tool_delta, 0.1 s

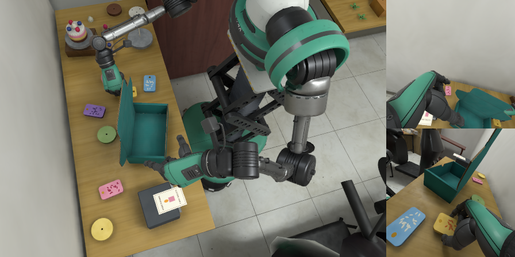R -210 969 588, 25 97 6, 20 1 -98, 28, tips 15 17 124, 15 76 125, 6 44 67, -10 40 60, -21 40 54. L -33 639 220, -41 67 61, 76 -11 64, 61, tips 15 6 125, 16 -97 126, 6 -44 74, -10 -40 66, -21 -39 59. Base. Camera 1792, 6 91 41, 100 -6 0

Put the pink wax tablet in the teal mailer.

R510493481498500507485t501517497i502484497m500500498r500501498l500500499 L486476528499496503502t500503499i500495498m500500501r500500500l500500501 B500500500
